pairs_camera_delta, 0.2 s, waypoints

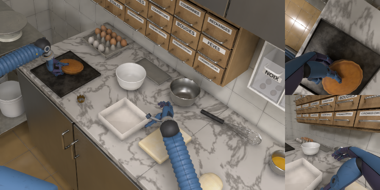R 56 101 1752, -49 16 86, 53 -73 44, 116, tips 15 -27 139, 23 111 142, 6 111 142, -11 112 137. L -459 -171 2102, 65 10 75, 52 -78 -34, 26, tips 15 -27 145, 24 -69 142, 6 -68 142, -9 -35 58. Camera 1430, 9 -71 -70

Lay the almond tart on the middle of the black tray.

R: position x=+0 y=+0 z=+0 rotation rx=+0.0 ry=+0.1 rz=+0.0 thumb thumb_x=+1 thumb_y=+0 thumb_z=+0 index index_x=+0 index_y=+0 index_z=+0 middle middle_x=+0 middle_y=+0 middle_z=+0 ring ring_x=+0 ring_y=+0 ring_z=+0 | L: position x=+2 y=+1 z=+2 rotation rx=-3.7 ry=-4.4 rz=+4.0 grip=+1 thumb thumb_x=+0 thumb_y=+2 thumb_z=+0 index index_x=+0 index_y=+0 index_z=-1 middle middle_x=+0 middle_y=-1 middle_z=-1
